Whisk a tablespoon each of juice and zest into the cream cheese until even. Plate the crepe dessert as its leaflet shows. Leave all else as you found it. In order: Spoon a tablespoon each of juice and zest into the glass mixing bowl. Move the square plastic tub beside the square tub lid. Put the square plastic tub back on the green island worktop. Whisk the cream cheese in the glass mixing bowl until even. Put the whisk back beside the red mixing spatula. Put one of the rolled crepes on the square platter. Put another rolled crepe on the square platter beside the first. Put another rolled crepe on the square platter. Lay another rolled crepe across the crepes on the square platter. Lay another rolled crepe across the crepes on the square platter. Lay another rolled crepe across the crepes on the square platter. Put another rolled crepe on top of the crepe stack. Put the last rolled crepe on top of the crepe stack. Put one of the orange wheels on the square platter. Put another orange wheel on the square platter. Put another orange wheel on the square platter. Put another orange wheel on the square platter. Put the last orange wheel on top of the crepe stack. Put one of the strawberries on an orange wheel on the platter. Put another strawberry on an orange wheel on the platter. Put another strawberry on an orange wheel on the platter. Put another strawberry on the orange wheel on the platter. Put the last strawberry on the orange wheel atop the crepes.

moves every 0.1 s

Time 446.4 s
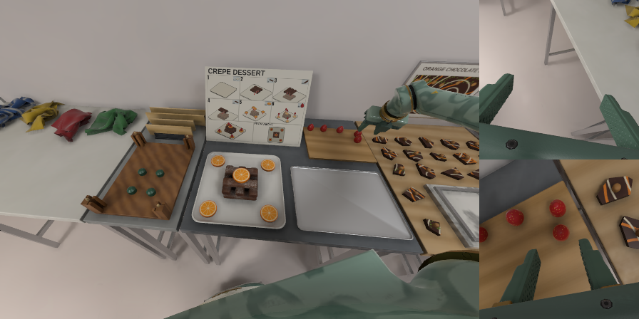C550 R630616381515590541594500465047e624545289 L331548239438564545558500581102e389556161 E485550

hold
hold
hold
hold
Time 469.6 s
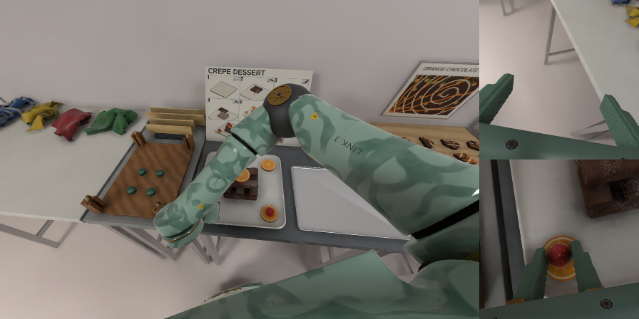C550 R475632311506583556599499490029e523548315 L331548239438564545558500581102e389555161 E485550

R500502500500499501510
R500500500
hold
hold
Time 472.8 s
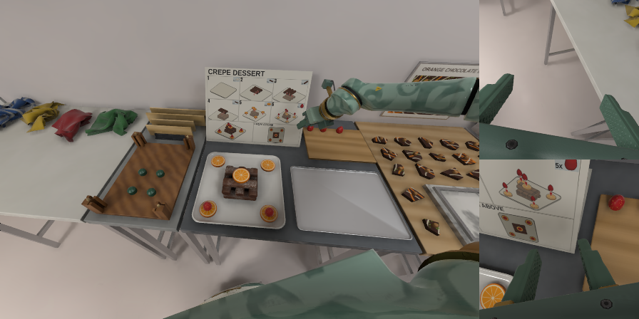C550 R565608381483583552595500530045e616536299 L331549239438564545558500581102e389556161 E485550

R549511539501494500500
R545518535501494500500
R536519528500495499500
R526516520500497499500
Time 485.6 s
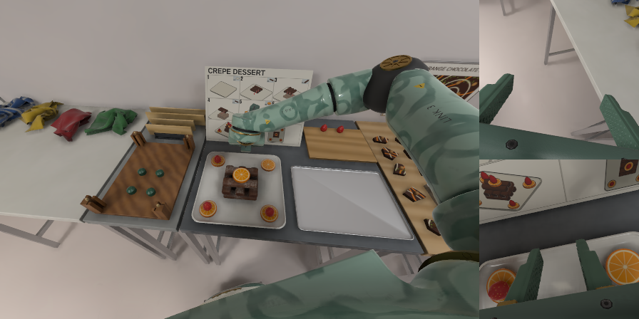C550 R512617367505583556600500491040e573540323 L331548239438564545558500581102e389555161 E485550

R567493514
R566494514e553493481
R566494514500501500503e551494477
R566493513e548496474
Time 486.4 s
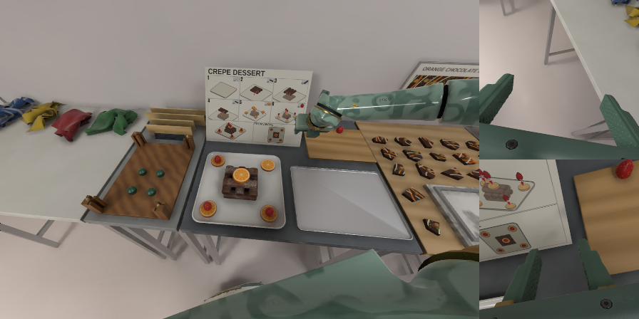C550 R567613379505583556600500490043e612538303 L331548239438564545558500581102e389556161 E485550

R560501529500500500503
R558503534
R554505535
R543505530e492504508
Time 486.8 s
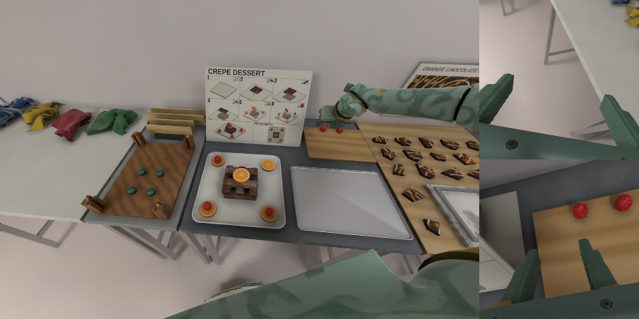C550 R591614392505583555600500491046e615540300 L331548239438564545558500581102e389556161 E485550

R531503523
R516500514
hold
hold
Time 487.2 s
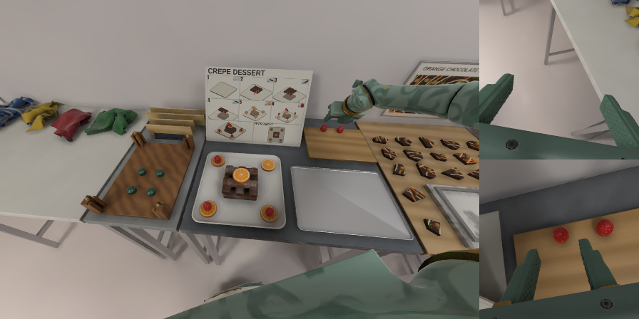C550 R600615398505583556600500491046e613541302 L331548239438564545558500581102e389556161 E485550

hold
hold
hold
hold
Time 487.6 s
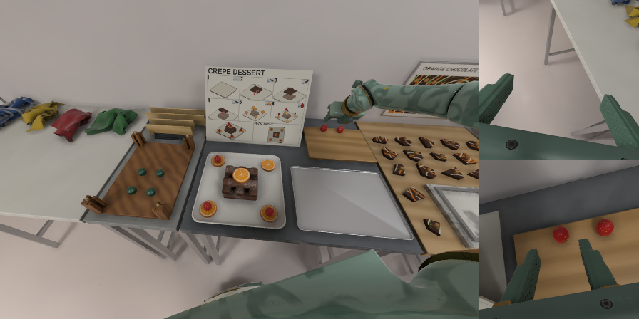C550 R600615398505583556600500490046e613541302 L331548239438564545558500581102e389556161 E485550

hold
hold
hold
hold
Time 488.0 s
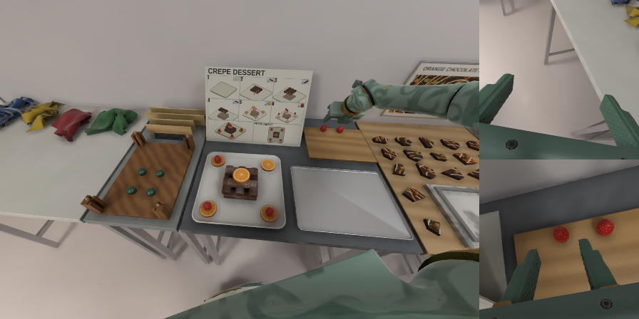C550 R600615398505583556600500490046e613541302 L331548239438564545558500581102e389556161 E485550

hold
hold
hold
hold
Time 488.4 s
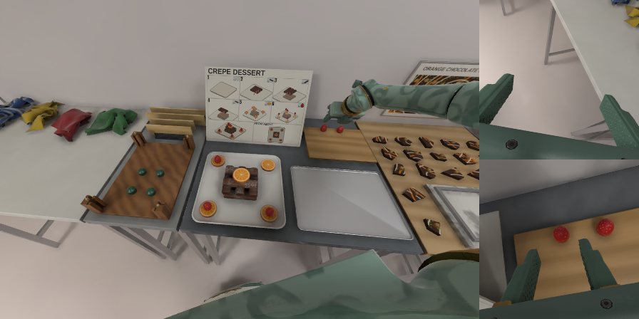C550 R600615398505583556600500490046e613541302 L331548239438564545558500581102e389556161 E485550

hold
hold
hold
hold
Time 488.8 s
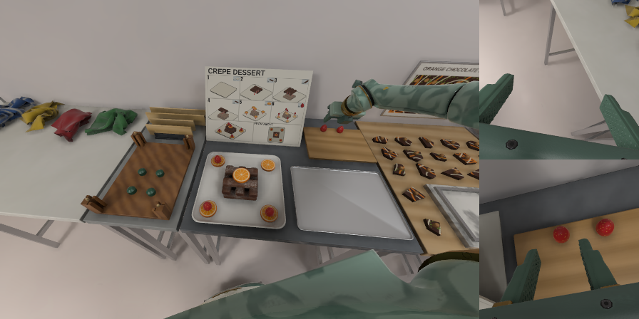C550 R600615398505583556600500490046e613541302 L331548239438564545558500581102e389556161 E485550

hold
R501508507
R502517515
R502525522
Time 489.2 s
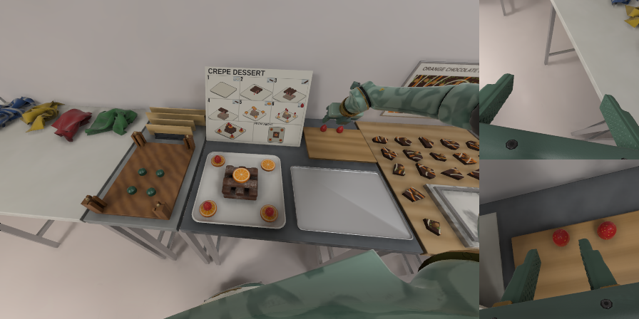C550 R600619401505583555600500490046e609544305 L331548239438564545558500581102e388556161 E485550

R502527523
R501527515
R501525506
R501520501
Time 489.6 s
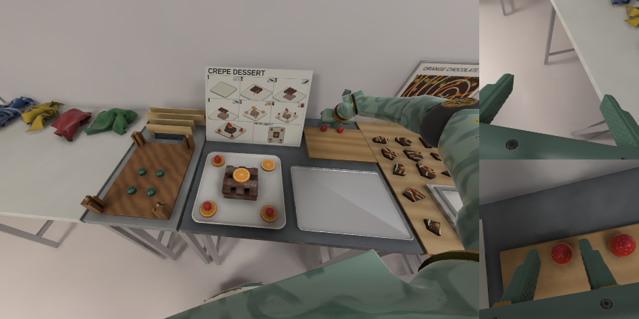C550 R601630407505583555600500490046e600554311 L331548239438564545558500581102e389556160 E485550

R500515500
R500508500
hold
hold
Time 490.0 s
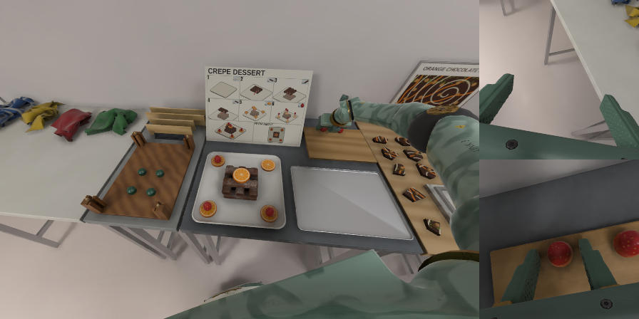C550 R601634407505583555600500490046e598557311 L331548239438564545558500581102e389556161 E485550

R501499500500500499497
R501500500500500500496
R500500500
R500500500500500500497
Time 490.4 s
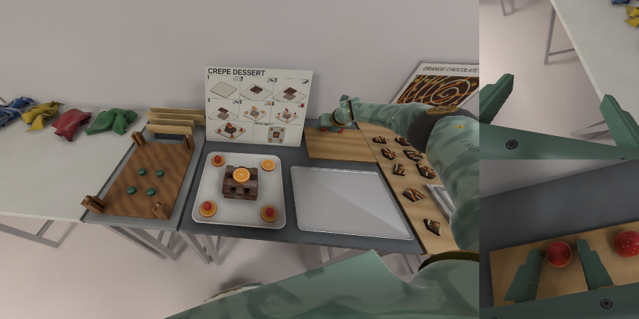C550 R601634407505583555600500490042e598557312 L331548239438564545558500581102e389556161 E485550

hold
R500499499500500500497
R500499499
R500499500500500500497
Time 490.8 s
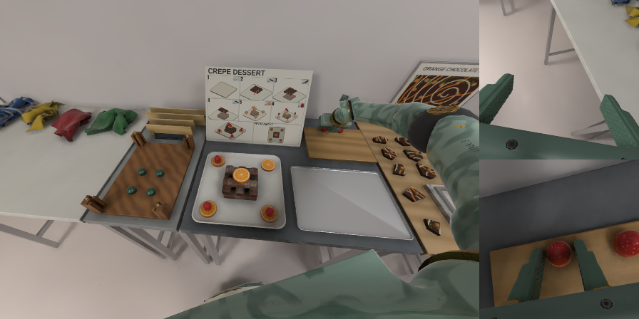C550 R601634407505583555600500490036e598557312 L331548239438564545558500581102e389556161 E485550

R500500500
R500500500500500500497
hold
R500500500500500500497
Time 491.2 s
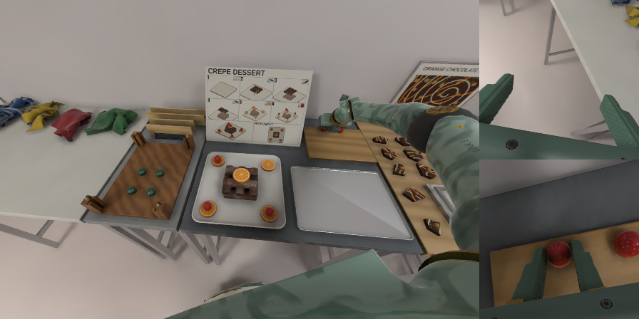C550 R601634408505583555600500490030e598557312 L331548239438564545558500581102e389556161 E485550

hold
R500500499
R500498499
R500490500
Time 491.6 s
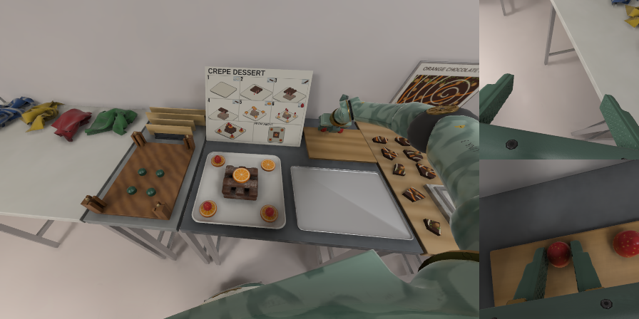C550 R601634407505583555600500490028e598557312 L331548239438564545558500581102e389556161 E485550

R500481500
R500475500
R500476499
R500486500
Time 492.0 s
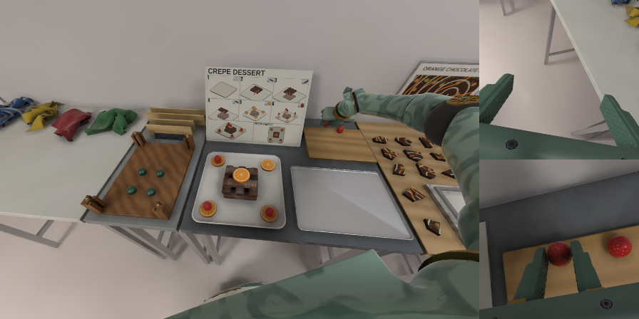C550 R601625408506583556600500490028e602551310 L331548239438564545558500581102e389556161 E485550

R500495500
hold
hold
hold
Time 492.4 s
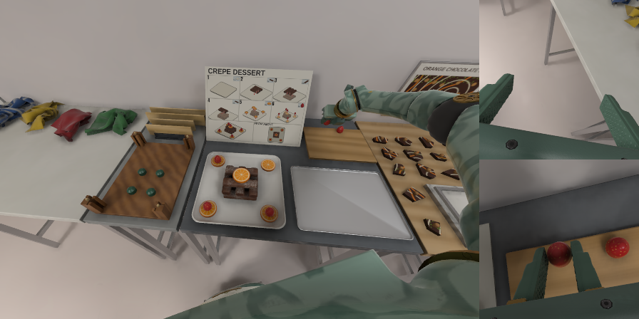C550 R601624407505583555600500490028e602550310 L331548239438564545558500581102e389556161 E485550

hold
hold
hold
hold
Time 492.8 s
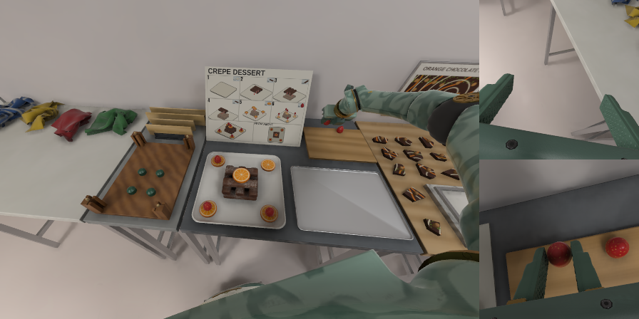C550 R601624408505583555600500490028e602550310 L331548239438564545558500581102e389556161 E485550

hold
hold
hold
hold
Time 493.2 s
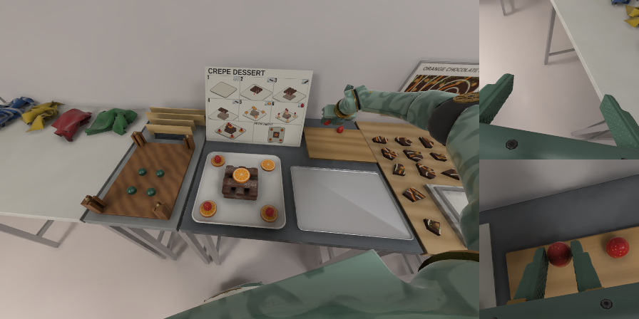C550 R601624408505583555600500490028e602550310 L331548239438564545558500581102e389556161 E485550

hold
hold
hold
hold
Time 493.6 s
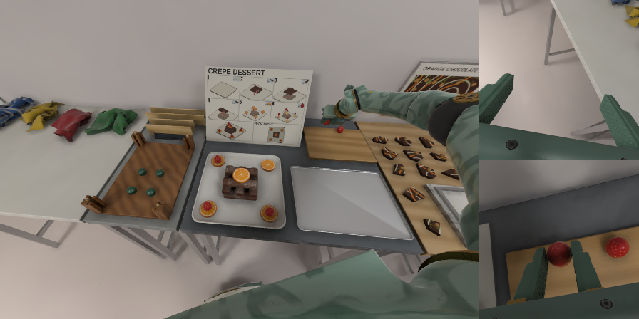C550 R601624408505583555600500490028e602550310 L331548239438564545558500581102e389556161 E485550

hold
hold
hold
hold
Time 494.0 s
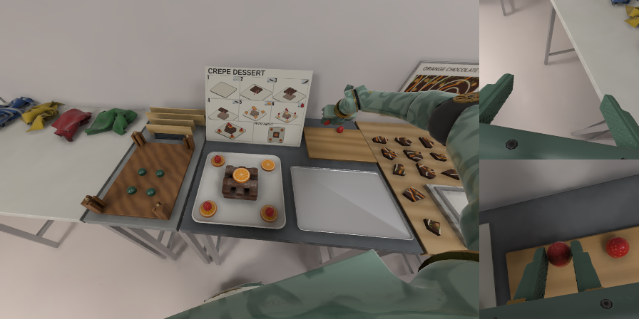C550 R601624408505583555600500490028e602550310 L331548239438564545558500581102e389556161 E485550

hold
hold
R499499498
R492500490500497500500
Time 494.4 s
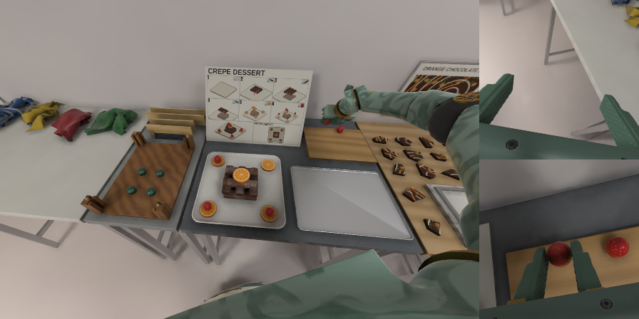C550 R601624407505583555600500490028e602550310 L331548239438564545558500581102e389556161 E485550

R483500480500493500500
R472500467500489500500
R463501458500486500500
R458501453500484501500e524487480
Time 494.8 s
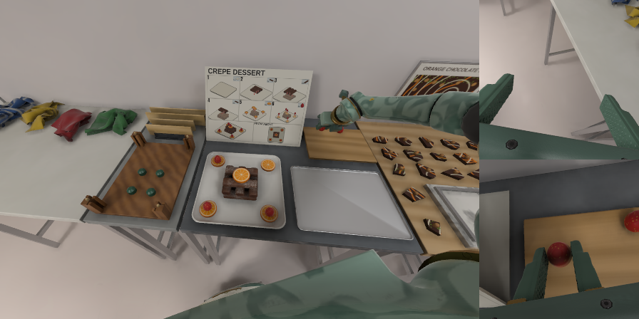C550 R590624396498583556600499504028e611545304 L331548239438564545558500581102e388556161 E485550

R455501452500483501500e519492483
R452501454500483501500
R450501458499483500500
R447501462499483500500
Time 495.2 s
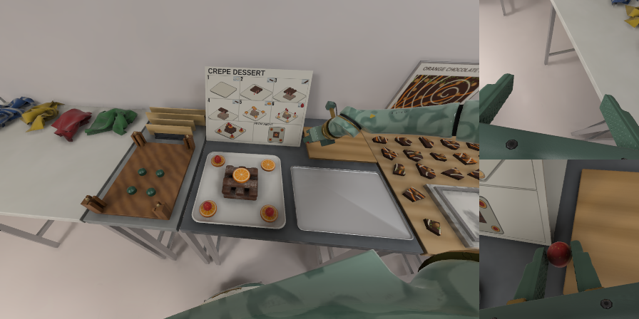C550 R570625377485582554596499528028e617543298 L331548239438564545558500581102e388556161 E485550

R445502465499483500500
R442502468499483501500e489501511
R440501471500483501500e484499516
R443500474500483500500
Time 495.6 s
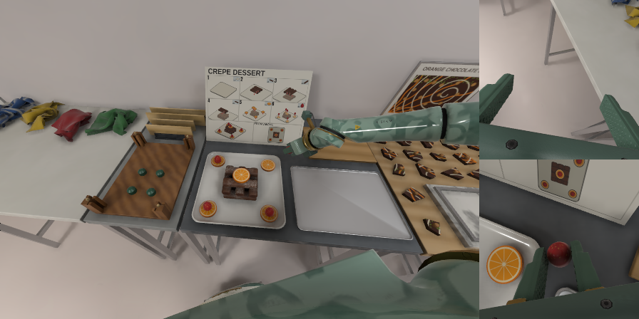C550 R550625366474583550588500548028e614544301 L331548239438564545558500581102e388556161 E485550

R447502476500485500500
R460510481500489500500
R477519487
R491520494
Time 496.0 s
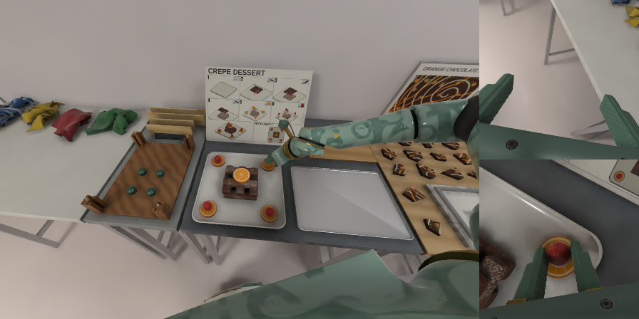C550 R530629356465583544578499563028e607547307 L331548239438564545558500581102e389556161 E485550

R498515498
R500508499500499500500
R500502500500499500510
hold
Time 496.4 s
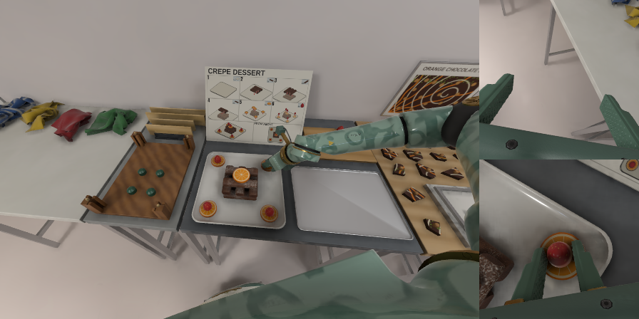C550 R529633356465583544577499564038e605550308 L331548239438564545558500581102e389556161 E485550

hold
hold
hold
hold
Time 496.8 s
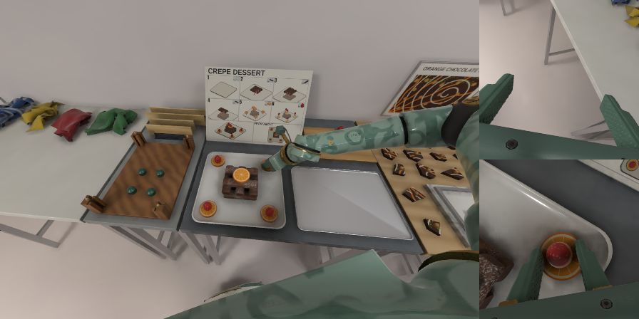C550 R529633356465583544577499564038e605550308 L331548239438564545558500581102e389556161 E485550

hold
hold
hold
hold
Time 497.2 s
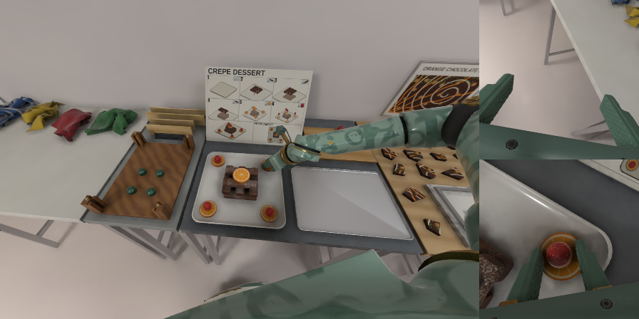C550 R529633356465583544577499564038e605550308 L331548239438564545558500581102e389556161 E485550

hold
R500487500e502490500
R502475501500501500500e506482498
R512468506500504500500e512479493
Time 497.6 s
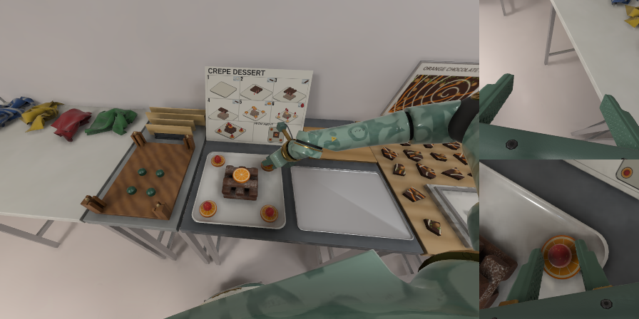C550 R529630356465583544577499563038e606546308 L331548239438564545558500581102e389555160 E485550

R524472511499509500500e515484489
R541481520500514501500e519491484
R553491526500518501503e520496482
R559496529500520500500e518498483
